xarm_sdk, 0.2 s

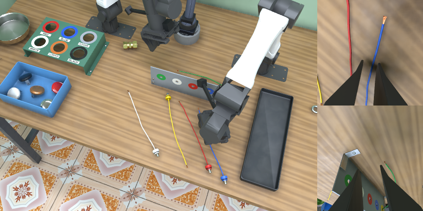R 175 -69 102, 15 27 -95, -96 25 -8, 30. L 363 169 19, 4 -16 -99, -50 85 -16, 22. Camera 831 192 911, -47 -18 -87, -34 94 -1
right.set_servo_cartesian([175.2, -69.4, 102.2, -175.4, 17.5, -103.2])
right.set_gripper_position(346)
left.set_servo_cartesian([362.6, 169.1, 19.3, -170.7, -2.8, -150.1])
left.set_gripper_position(244)

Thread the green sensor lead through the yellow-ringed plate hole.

right.set_servo_cartesian([175.0, -69.5, 102.0, -175.4, 17.5, -103.1])
left.set_servo_cartesian([361.5, 170.1, 34.1, -170.7, -1.4, -151.0])
